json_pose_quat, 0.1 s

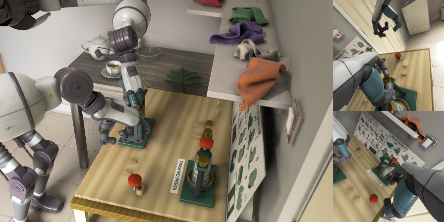R 686 -277 231, 2 1 -100, 93 37 2, 29, tips 24 24 134, 25 92 135, 8 54 93. L 624 -40 187, 2 -1 -100, -66 75 -2, 10, tips 27 -36 134, 28 -79 136, 9 -56 78. Base. Camera 936 -907 841, -16 80 -58, 97 24 6
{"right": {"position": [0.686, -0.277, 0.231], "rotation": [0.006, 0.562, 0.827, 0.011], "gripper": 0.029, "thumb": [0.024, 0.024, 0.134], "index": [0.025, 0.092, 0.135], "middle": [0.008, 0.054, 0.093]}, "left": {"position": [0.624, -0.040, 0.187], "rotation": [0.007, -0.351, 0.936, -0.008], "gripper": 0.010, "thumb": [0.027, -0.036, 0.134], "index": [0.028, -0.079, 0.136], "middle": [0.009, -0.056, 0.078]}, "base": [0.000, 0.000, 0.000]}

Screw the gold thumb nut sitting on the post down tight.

{"right": {"position": [0.687, -0.276, 0.231]}, "left": {"position": [0.626, -0.039, 0.187], "rotation": [0.007, -0.350, 0.937, -0.009], "gripper": 0.000, "thumb": [0.024, -0.043, 0.132], "index": [0.028, -0.072, 0.133]}}
